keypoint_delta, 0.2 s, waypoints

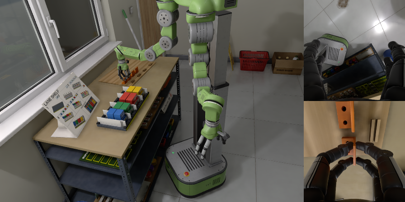R -326 900 1713, 0 100 -1, 90 0 -45, 0, tips 18 -7 146, 18 8 146, -18 8 146, -18 -8 146. L 198 813 763, 0 100 0, -81 0 -58, 126, tips 18 74 147, 18 -74 147, -18 -74 147, -18 74 147. Base. Camera 957, -6 56 83, 99 10 0

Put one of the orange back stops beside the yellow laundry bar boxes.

R498488490t500515493i500478489m500478489r500522489 L500500500500500500500500500 B500500500
